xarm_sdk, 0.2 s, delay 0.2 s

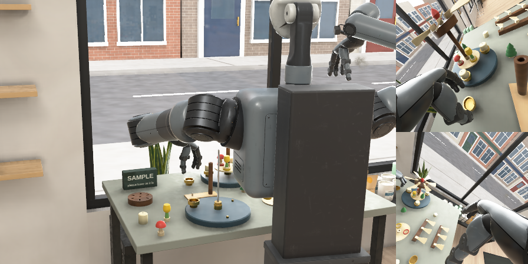R 493 -323 453, 0 0 -100, 100 0 0, 96, tips 17 -13 122, 29 106 123, 6 107 125, -18 107 121. L 723 156 74, -2 -1 -100, -69 72 0, 56, tips 16 -10 124, 27 -83 124, 6 -83 124, -13 -40 67. Base. Camera -1097 447 670, 96 -17 -24, -17 -98 1
right.set_servo_cartesian([493.3, -323.4, 453.2, 180.0, 0.0, 89.9])
right.set_gripper_position(850)
right.move_thumb(16.8, -12.7, 121.9)
right.move_index(29.1, 106.0, 123.5)
right.move_middle(5.6, 106.9, 124.6)
right.move_ring(-18.0, 106.8, 121.1)
left.set_servo_cartesian([722.5, 155.6, 73.7, 179.8, -1.2, -136.4])
left.set_gripper_position(497)
left.move_thumb(16.3, -10.1, 123.5)
left.move_index(26.8, -82.6, 124.5)
left.move_middle(5.6, -82.9, 124.2)
left.move_ring(-13.1, -40.3, 66.8)
base.move(0.0, 0.0, 0.0)

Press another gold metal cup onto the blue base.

right.set_servo_cartesian([492.4, -322.7, 453.8, 180.0, 0.0, 89.9])
right.move_thumb(16.8, -12.6, 122.0)
left.set_servo_cartesian([731.0, 153.7, 60.0, 180.2, -0.5, -134.2])
left.set_gripper_position(499)
left.move_thumb(16.4, -9.9, 123.5)
left.move_index(26.5, -82.8, 124.4)
left.move_middle(5.6, -82.9, 124.1)
left.move_ring(-13.2, -40.2, 66.6)
